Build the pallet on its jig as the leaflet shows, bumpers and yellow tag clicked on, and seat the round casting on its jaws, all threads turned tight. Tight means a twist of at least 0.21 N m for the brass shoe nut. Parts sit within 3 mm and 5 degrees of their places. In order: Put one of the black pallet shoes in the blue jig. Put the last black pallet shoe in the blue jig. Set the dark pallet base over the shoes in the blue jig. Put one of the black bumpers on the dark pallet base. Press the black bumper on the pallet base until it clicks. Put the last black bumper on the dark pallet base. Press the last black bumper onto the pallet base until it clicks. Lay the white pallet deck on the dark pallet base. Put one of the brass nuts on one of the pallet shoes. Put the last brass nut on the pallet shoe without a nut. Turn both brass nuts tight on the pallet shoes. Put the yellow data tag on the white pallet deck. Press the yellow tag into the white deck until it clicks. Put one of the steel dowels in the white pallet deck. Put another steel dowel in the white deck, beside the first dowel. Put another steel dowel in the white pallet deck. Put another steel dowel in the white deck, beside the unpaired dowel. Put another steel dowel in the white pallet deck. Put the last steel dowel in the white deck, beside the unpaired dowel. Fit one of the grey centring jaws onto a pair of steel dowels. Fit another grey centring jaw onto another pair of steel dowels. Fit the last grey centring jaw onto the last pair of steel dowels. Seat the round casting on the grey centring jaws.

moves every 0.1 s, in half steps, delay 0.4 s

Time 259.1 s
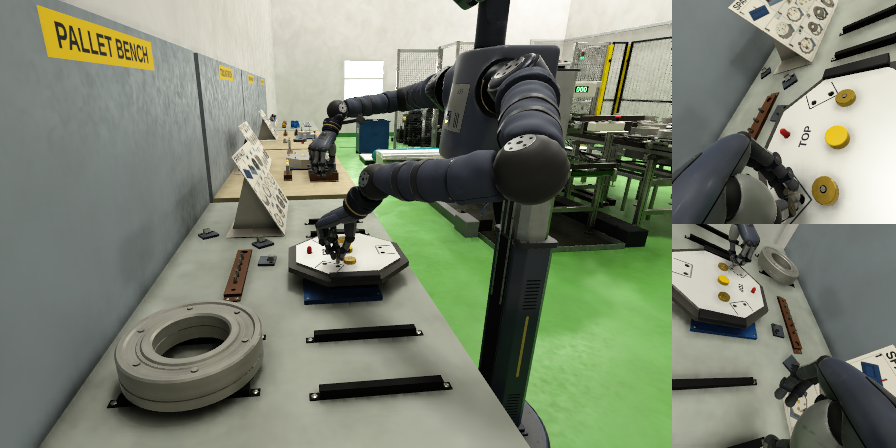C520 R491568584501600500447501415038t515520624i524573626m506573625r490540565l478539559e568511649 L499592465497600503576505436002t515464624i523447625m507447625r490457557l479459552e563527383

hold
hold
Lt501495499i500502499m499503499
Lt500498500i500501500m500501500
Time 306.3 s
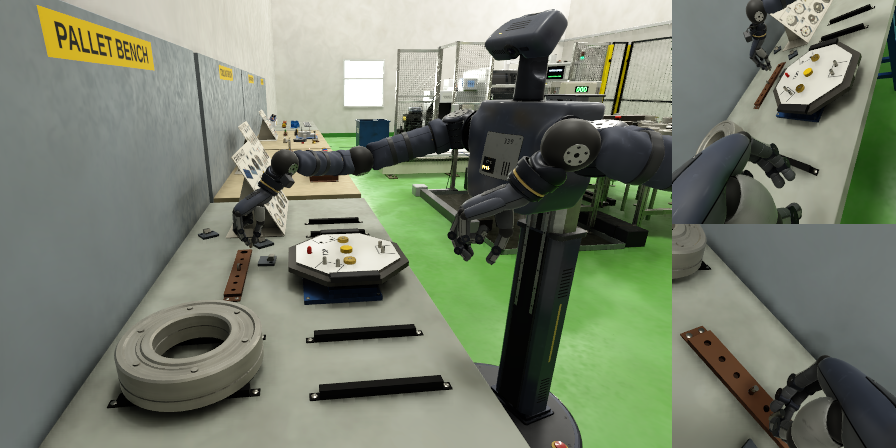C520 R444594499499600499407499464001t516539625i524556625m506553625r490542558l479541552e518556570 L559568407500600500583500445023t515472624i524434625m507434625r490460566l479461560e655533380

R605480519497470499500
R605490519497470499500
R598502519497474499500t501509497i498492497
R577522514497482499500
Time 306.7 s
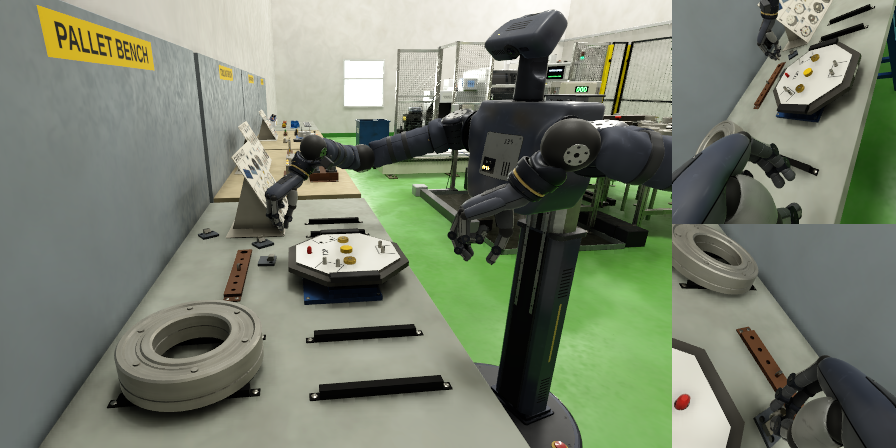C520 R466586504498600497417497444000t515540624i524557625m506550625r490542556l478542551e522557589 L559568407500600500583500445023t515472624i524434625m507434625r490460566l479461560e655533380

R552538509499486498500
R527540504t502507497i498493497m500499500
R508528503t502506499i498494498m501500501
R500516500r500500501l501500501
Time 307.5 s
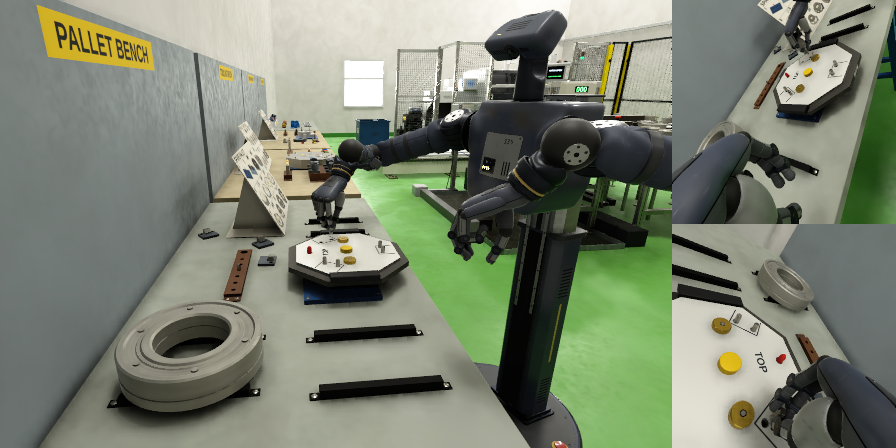C520 R495591509499600494436495424000t515540624i524556625m506550625r490543556l478542551e532560607 L559568407500600500583500445023t515472624i524434625m507434625r490460566l479461560e655533380

R502502504
R502508504498500501500
R502512504496500502500
R501514502
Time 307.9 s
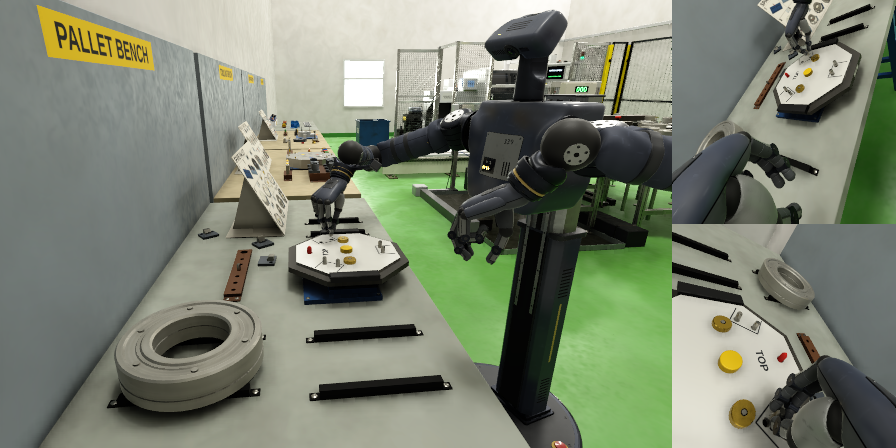C520 R495592509499600494436495424000t516540624i524557626m507550625r490543557l479542552e532560607 L559568407500600500583500445023t515472624i524434625m507434625r490460566l479461560e655533380

R501516502
R500516500
R500510500
R500504500
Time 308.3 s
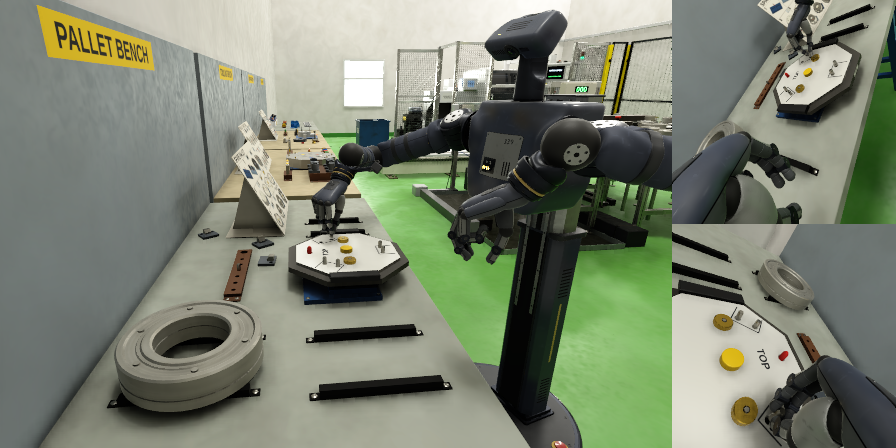C520 R496593510498600492436493424000t516540624i524557626m507550625r490543557l479542552e533561609 L559568407500600500583500445023t515472624i524434625m507434625r490460566l479461560e655533380

hold
hold
Rt501505499i498495498m500501500
Rt500502500i499498500m500501500
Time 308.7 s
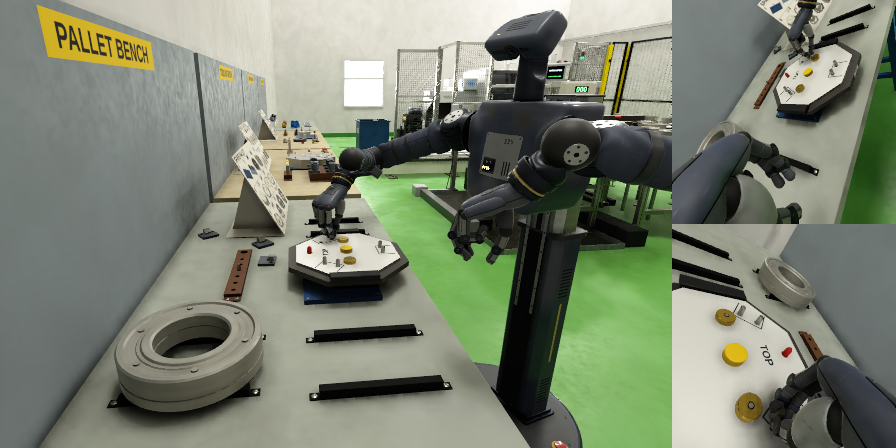C520 R496596510498600492436492424000t516540624i524557626m507550625r490543557l479542552e534562609 L559568407500600500583500445023t515472624i524434625m507434625r490460566l479461560e655533380

Rt500499500i500501500
Rt500498500i500502500m500502500
Rt500496499i500503499m500504500
Rt500495500i500504500m500506501
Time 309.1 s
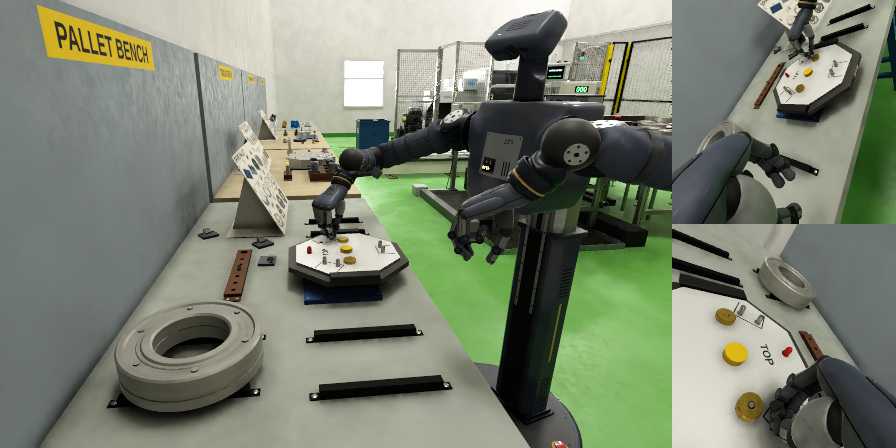C520 R496596510498600492436492424000t516540624i524557626m507550625r490543557l479542552e534562609 L559568407500600500583500445023t515472624i524434625m507434625r490460566l479461560e655533380

Rt500491500i500509499m500517500r500499502l500500502
Ri500507499m500514500r500497504l500499503
Ri499503500m500508500r500499504
Rl501497504
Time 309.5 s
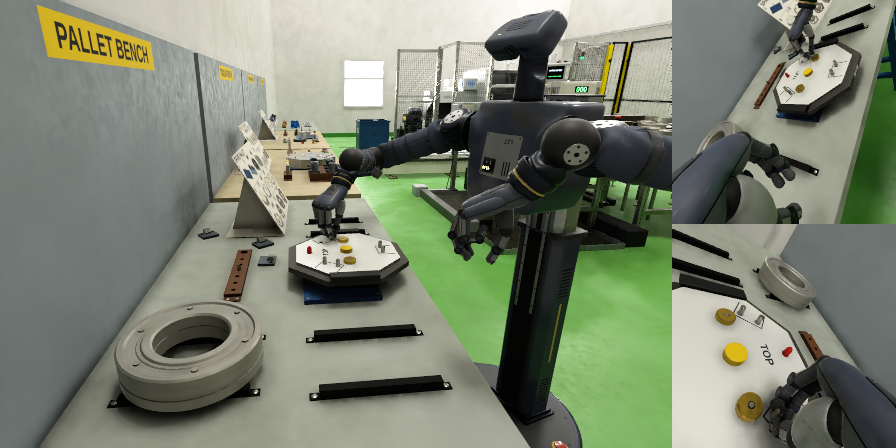C520 R496596510498600492436493424002t516538624i524560626m506551625r490543557l479542552e534562609 L559568407500600500583500445023t515472624i524434625m507434625r490460566l479461560e655533380

Ri500498500r500500502
Rr500500502l501499503
Ri500499500r500500502l500500502
Rr500500502
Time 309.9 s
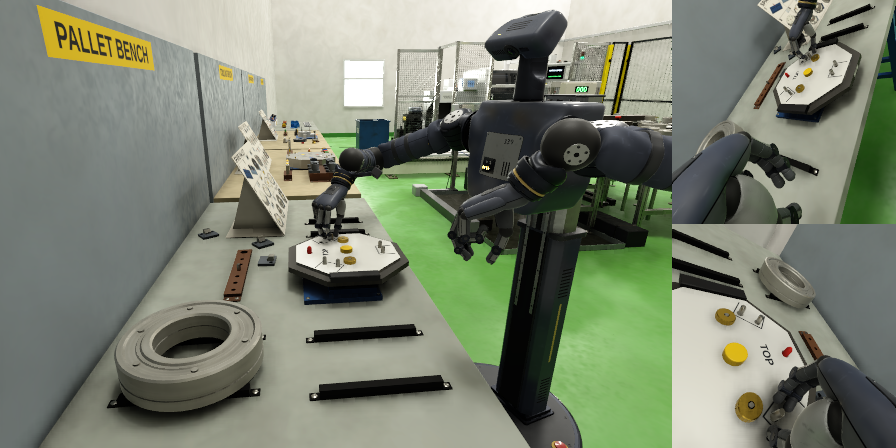C520 R496596510498600492436493424022t515530624i524567625m506566625r490541561l478541554e534562609 L559568407500600500583500445023t515472624i524434625m507434625r490460566l479461560e655533380

Rr500500502l500500501
Rl500500501
R500492500r500499501
R500478500r500499501
R500454500
R500432500e485468497
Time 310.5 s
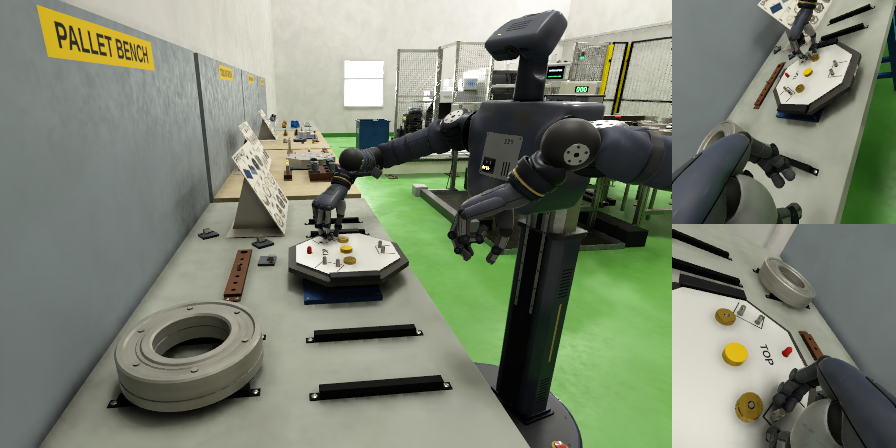C520 R496596510498600492436493424021t515529624i524565626m506566625r490541564l479539559e534562609 L559568407500600500583500445023t515472624i524434625m507434625r490460566l479461560e655533380

R500414500
R501402502
R501394502
R500392500
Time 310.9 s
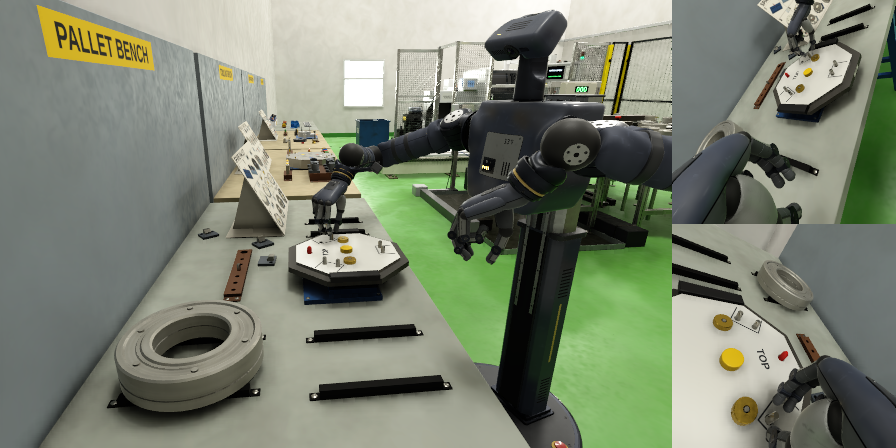C520 R495591510498600492436492424021t516529624i524565626m506566625r490540566l479539559e533561609 L559568407500600500583500445023t515472624i524434625m507434625r490460566l479461560e655533380

R500392500
R500392500
R500396500
R500406500
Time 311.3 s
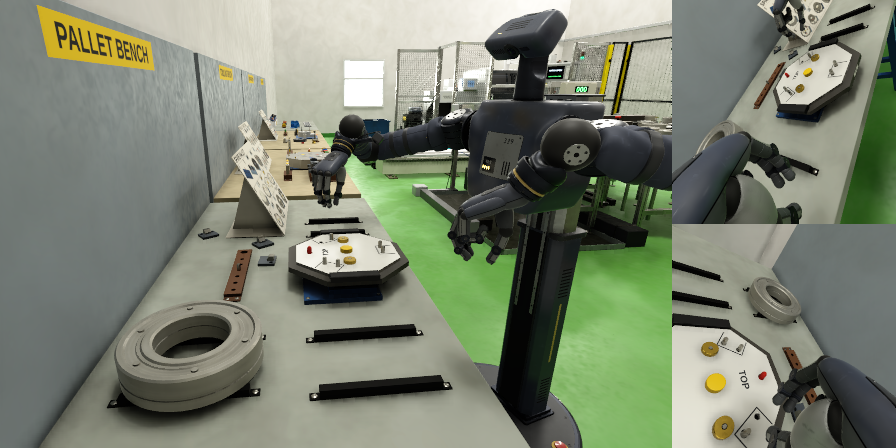C520 R496570510498600492436492424021t516529624i524565626m506566625r490540566l479539559e528552606 L559568407500600500583500445023t515472624i524434625m507434625r490460566l479461560e655533380

R500424500
R500444500
R500468500
R498486501
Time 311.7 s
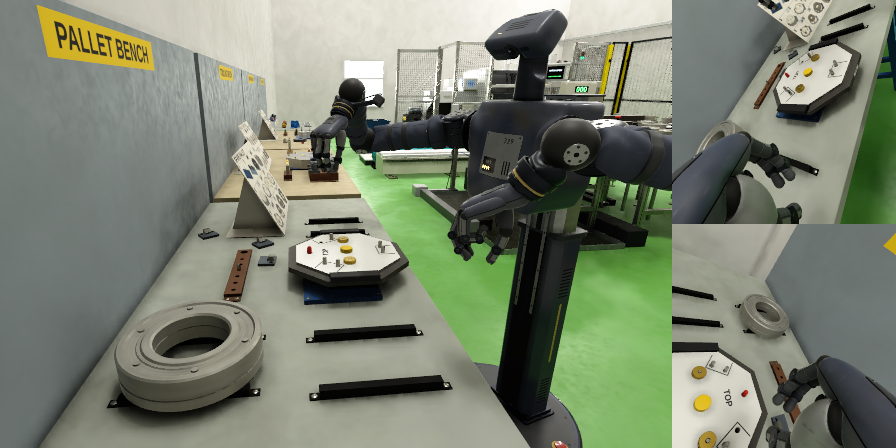C520 R496546510498600492436492424021t516529624i524565626m506566625r490540566l479539559e523542600 L559568407500600500583500445023t515472624i524434625m507434625r490460566l479461560e655533380

hold
hold
hold
B502500497
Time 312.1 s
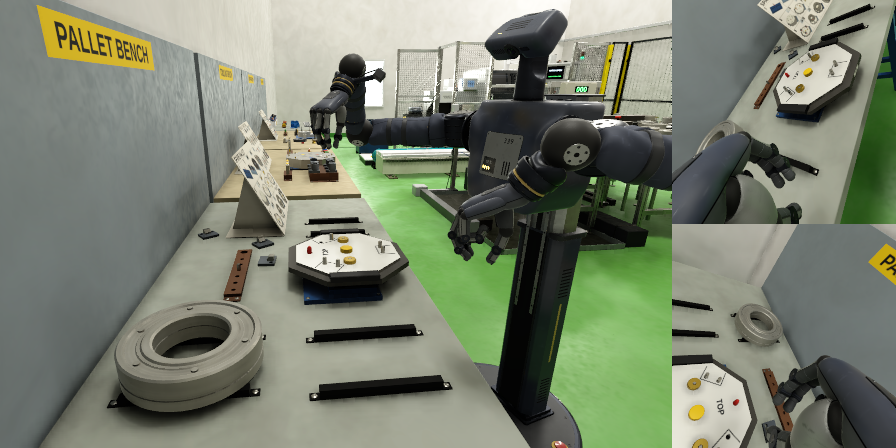C520 R496534510498600492436492424021t516529624i524565626m506566625r490540566l479539559e520536596 L559568407500600500583500445023t515472624i524434625m507434625r490460566l479461560e655533380

B509500488
B519500474
R494504501 B528499458
L489504501 B537498444
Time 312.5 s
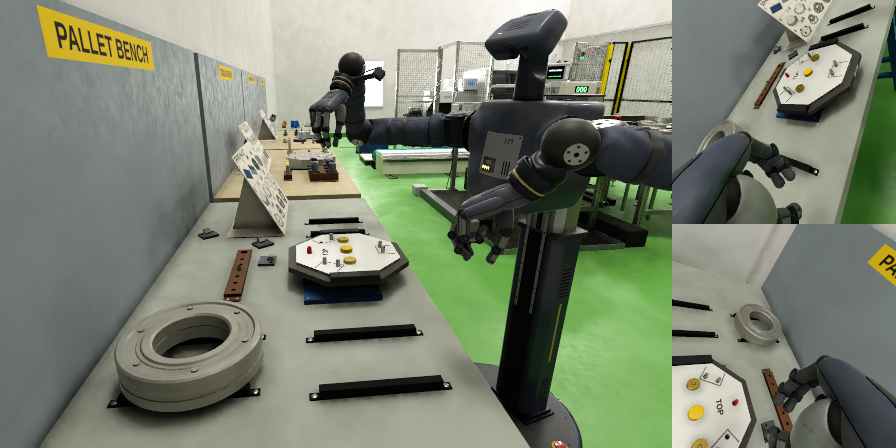C520 R495533510498600492436492424021t516529624i524565626m506566625r490540566l479539559e520536596 L559568407500600500583500445023t515472624i524434625m507434625r490460566l479461560e655533380

B544497436
R496502505 B550496429
B554495424
R499500503 B556495423
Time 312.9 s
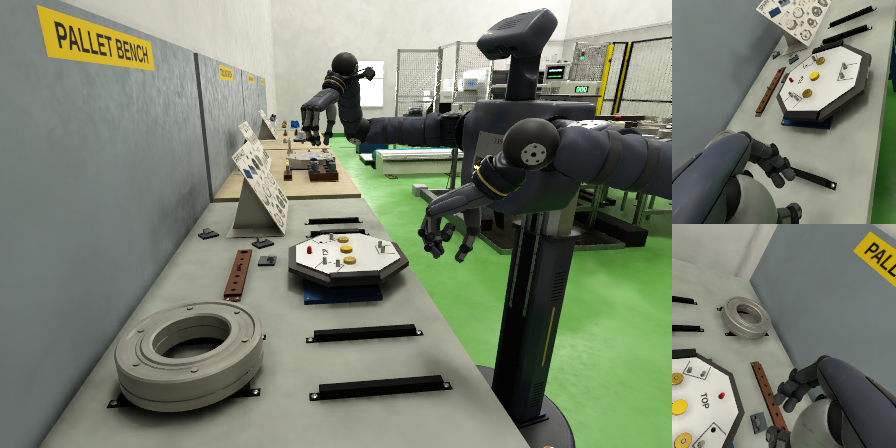C520 R487533518497600492430492429021t516529624i524565626m506566625r490540566l479539559e518536600 L542568410499600500579501438023t515472624i524434625m507434625r490460566l479461560e640533376

L497500504 B556495424
L499498503500502500500 B554495427
B551495432
B546496441
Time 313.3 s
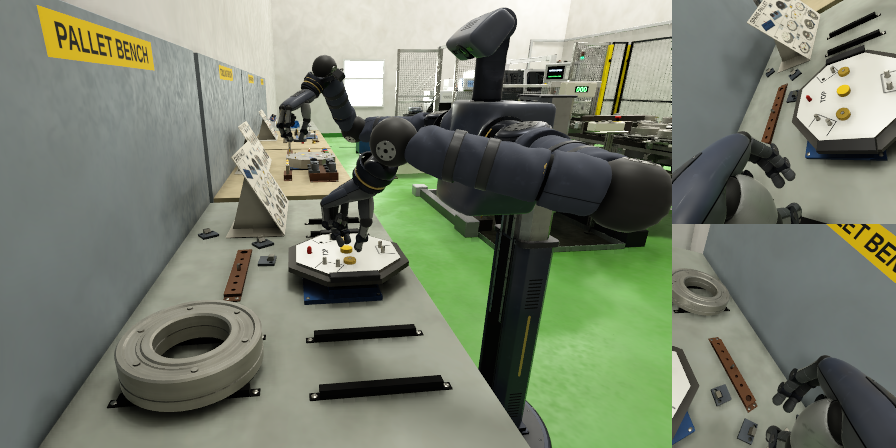C520 R468533543496600493416492446021t516529624i524565626m506566625r490540566l479539559e517536616 L499568426500600500564500423023t515472624i524434625m507434625r490460566l479461560e589533372

B539497451
B531498462
B522498473
R504496495 L507498496 B512498485
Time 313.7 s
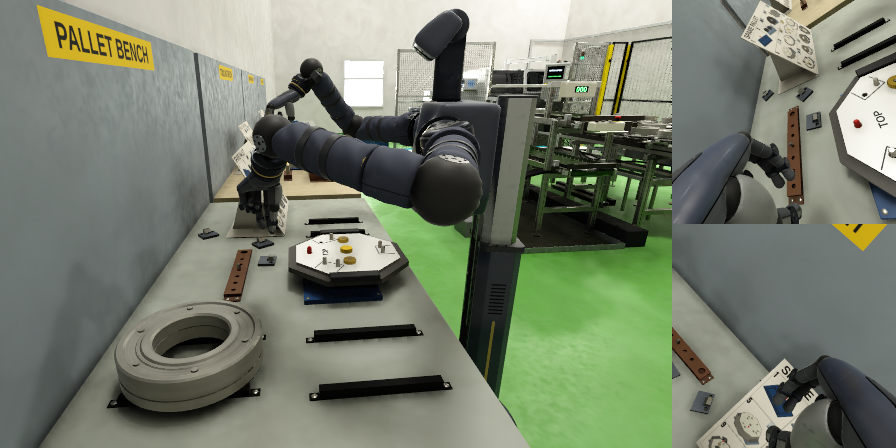C520 R455533573494600494406493466021t516529624i524565626m506566625r490540566l479539559e519536634 L458568452500600500544500410023t515472624i524434625m507434625r490460566l479461560e534533379

R503496494 L506498495500498500500
L506498495
hold
hold
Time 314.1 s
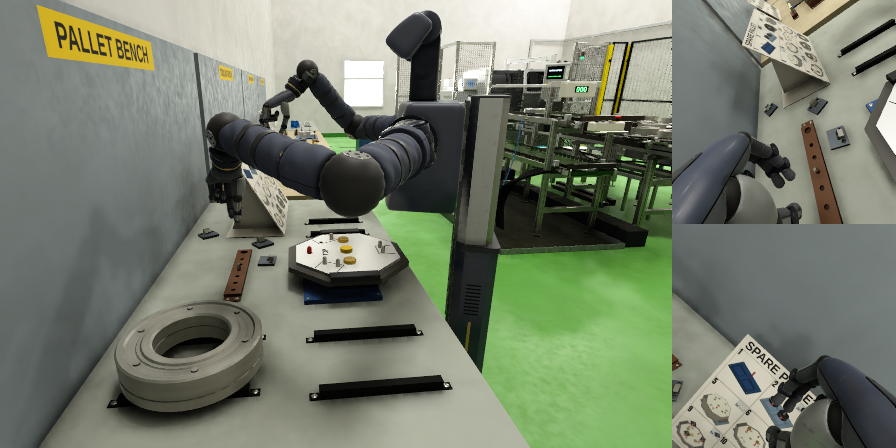C520 R450534589494600494403493476021t516529624i524565626m506566625r490540566l479539559e521536643 L440568468500600500534500406023t515472624i524434625m507434625r490460566l479461560e503533389

hold
hold
hold
hold
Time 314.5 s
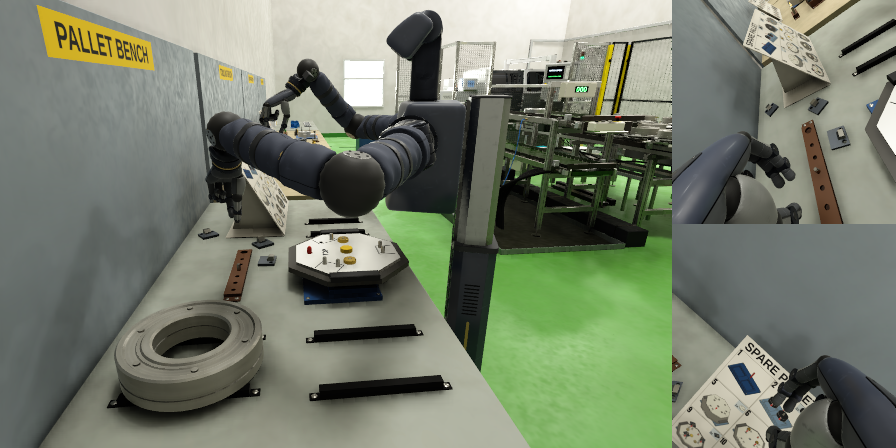C520 R450533588494600495403492476021t516529624i524565626m506566625r490540566l479539559e520536644 L441568467500600500535500406023t515472624i524434625m507434625r490460566l479461560e502533390

hold
hold
R498506492500498500500t499498500i500502500m500501500 L503502492 B500500500
R497514477 L505502479500498500500
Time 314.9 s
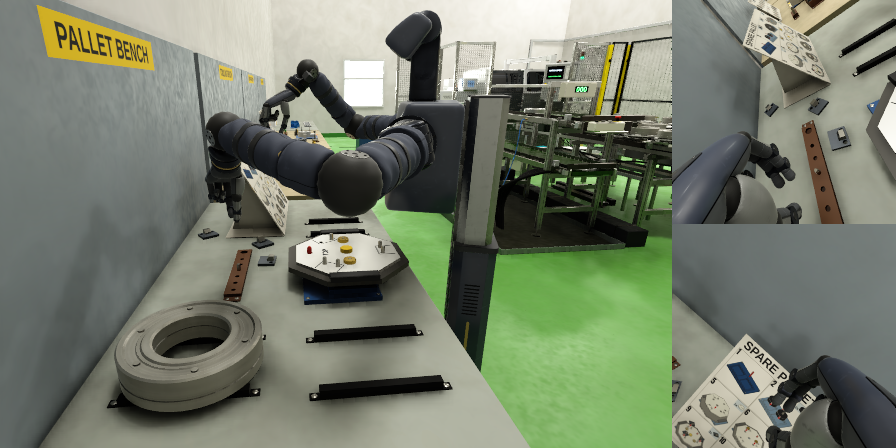C520 R450533589494600494403492476021t516529624i524565626m506566625r490540566l479539559e520536644 L441568468501600500535500406023t515472624i524434625m507434625r490460566l479461560e502533390

R496526457500494500500i500501500 L510506459500494500500
R491536439502490499500t500499500 L513508443500490500500
R488548425502486499500 L513510439500490500500
R485554415503484501500 L512508446500492500500
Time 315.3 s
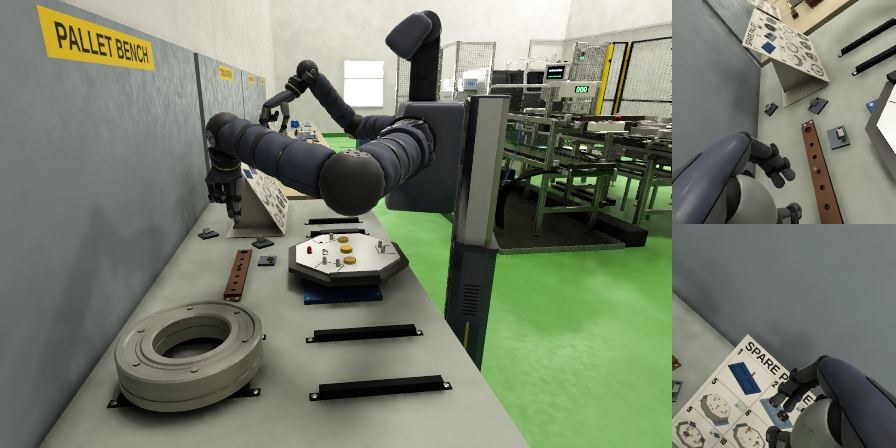C520 R450534588494600494403493475023t515528624i524566626m506566625r490540566l479539559e520536643 L441569467500600500535500406023t515472624i524434625m507434625r490460566l479461560e503533390

R486558413503482501500 L506506465
R485558411502478499500 L503504485500498500500
R485558411502476499500
R485558411502476499500 L500500500
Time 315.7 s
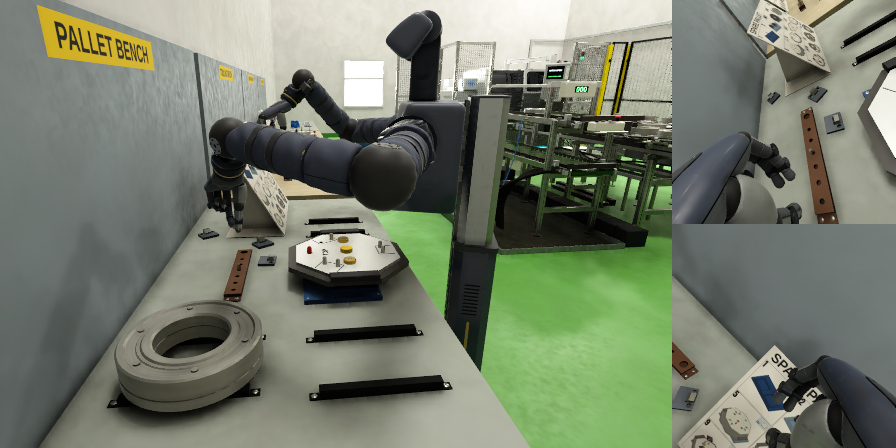C520 R448543573495600495406493467024t515527624i524567626m506567625r490540566l479539559e514539639 L444570455500600500541500409023t515472624i524434625m507434625r490460566l479461560e513530386

R485558411502476499500
R486558408503476501500
R487556410503474501500
R487556410502474499500e469522442
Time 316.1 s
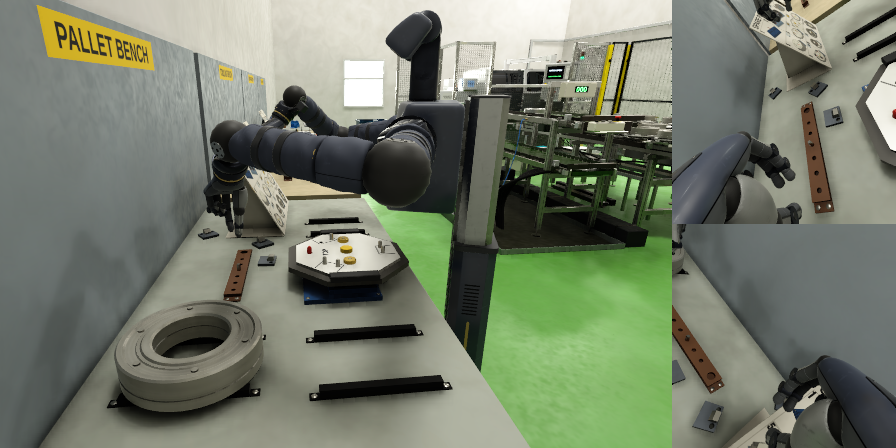C520 R444556553496600496413495452024t515527624i524567626m506567625r490540566l479539559e505546629 L445571452500600500542500409023t515472624i524434625m507434625r490460566l479461560e518528385

R485558411502476499500e471518441
R485558411500476500500
R485558411500476500500
R485556411502478499500
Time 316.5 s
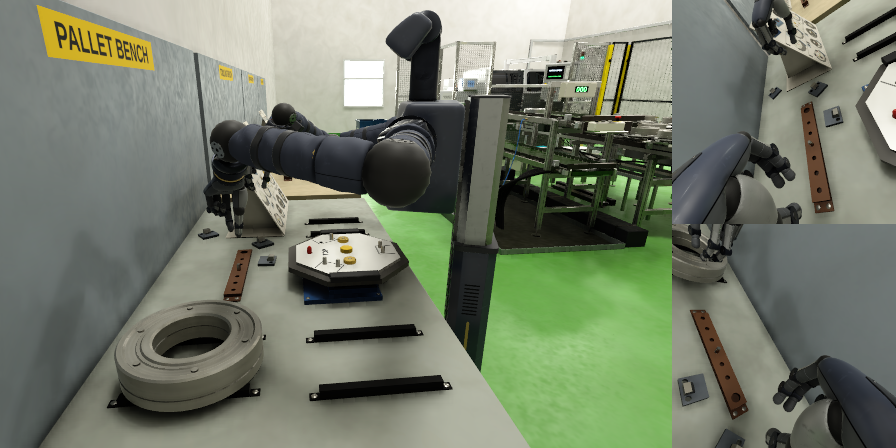C520 R441569533498600498424497436024t515527624i524567626m506567625r490540566l479539559e497552617 L445571452500600500542500409023t515472624i524434625m507434625r490460566l479461560e517528385

R485556411502480499500
R486556413500482500500
R488552421500486500500e484494436
R491544430500488500500e484474448
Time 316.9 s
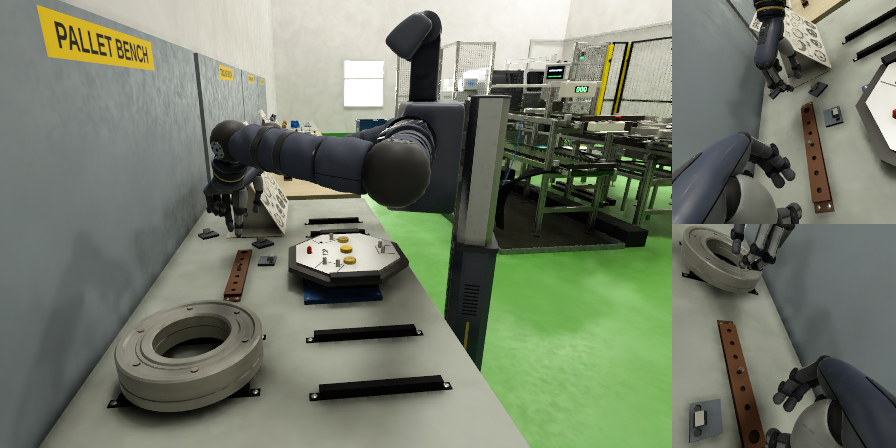C520 R438582513499600499437499422024t515527624i524567626m506567625r490540566l479539559e491556602 L445571452500600500542500409023t515472624i524434625m507434625r490460566l479461560e517528385

R491530448498492501500e487472462
R492520468498496501500e491478475
R495510487e494482489
Re496486500
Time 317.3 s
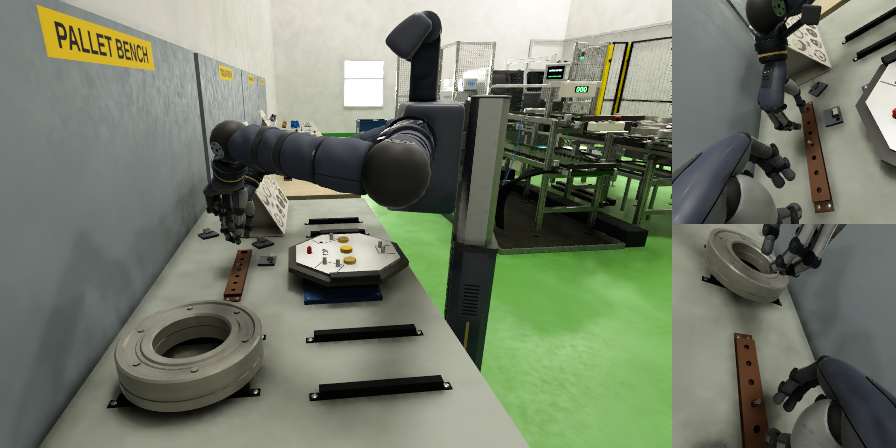C520 R435594495500600501447500415024t515527624i524567626m506567625r490540566l479539559e487558585 L444571451500600500542500409023t515472624i524434625m507434625r490460566l479461560e517528385

hold
hold
hold
hold
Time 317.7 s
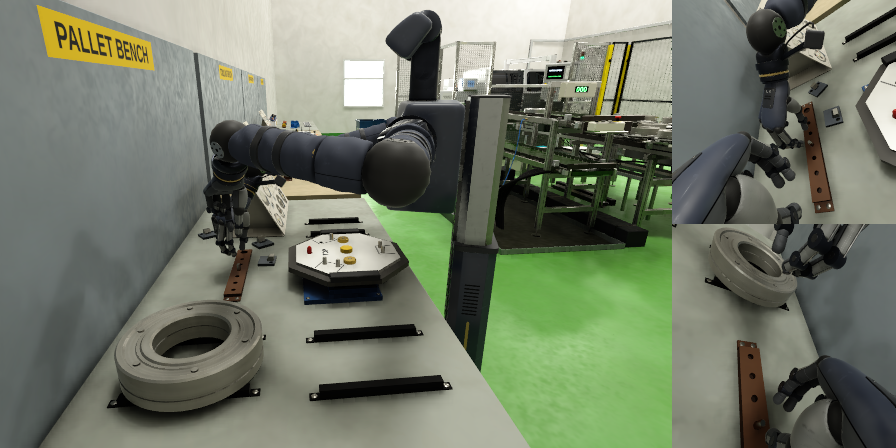C520 R434598488500600500450500413024t515527624i524567626m506567625r490540566l479539559e485552579 L444571452500600500542500409023t515472624i524434625m507434625r490460566l479461560e517528385

R500508500e500498500
R502518499e498492501
R502528499e497492499
R501538502
R500538500
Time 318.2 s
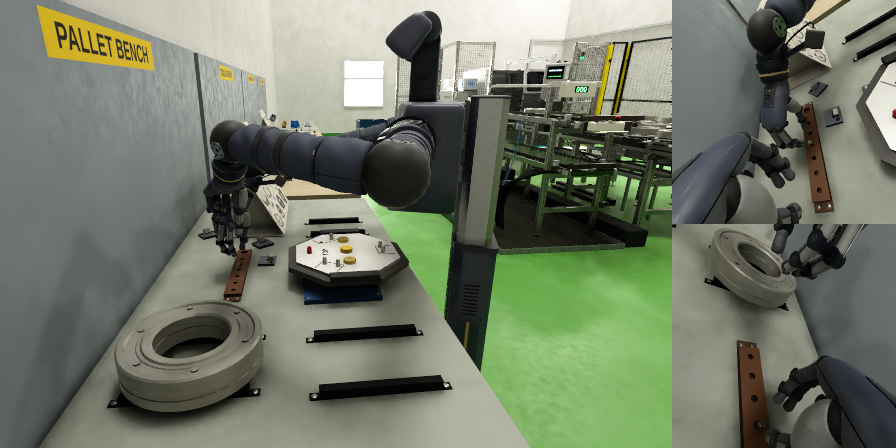C520 R434598488500600500450500413024t515527624i524567626m506567625r490540566l479539559e485552579 L445571452500600500542500409023t515472624i524434625m507434625r490460566l479461560e517528385

R500534500
R500520500
R501510502
R501504502
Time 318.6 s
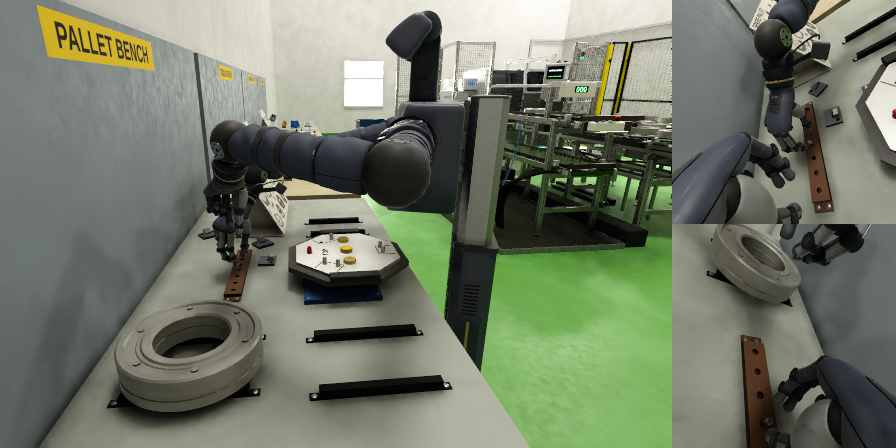C520 R434604488500600500450500413024t515527624i524567626m506567625r490540566l479539559e485551579 L445571452500600500542500409023t515472624i524434625m507434625r490460566l479461560e517528385

hold
hold
Rt500504500i500495500m500495500
Rt500505500i500494500
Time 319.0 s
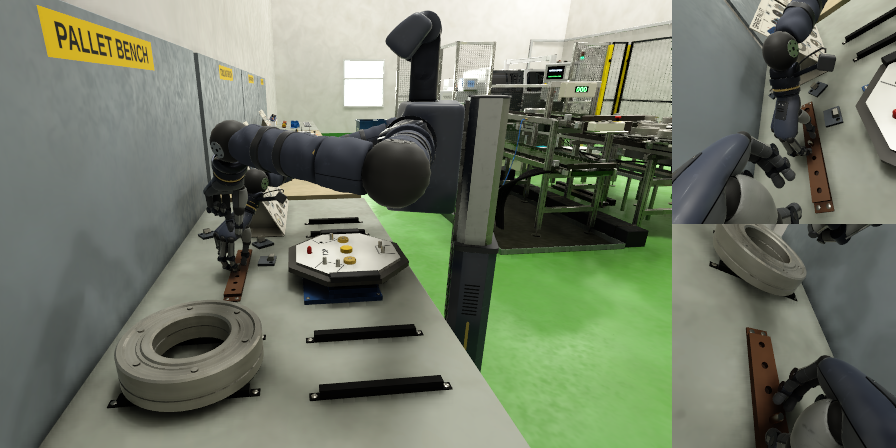C520 R434609488500600500450500413024t515527624i524567626m506567625r490540566l479539559e485554578 L445571452500600500542500409023t515472624i524434625m507434625r490460566l479461560e517528385

Ri500494500m500495500
Rt500504500i500494500m500494500
Rt500504500i500494500m500495500
Rt500504500i500494500m500494500
Rt500504500i500493500m500494500
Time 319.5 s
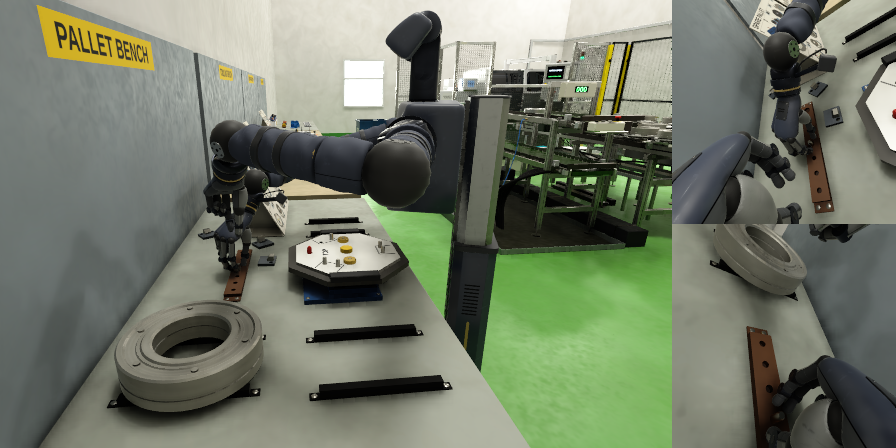C520 R434609488500600500450500413018t515529624i524563626m506563626r490540566l479539559e485554579 L445571452500600500542500409023t515472624i524434625m507434625r490460566l479461560e517528385

Rt500504500m500494500
hold
Rt500504498i499496498m500498498
Rt501509496i498495497m499497497r500500498l500501498
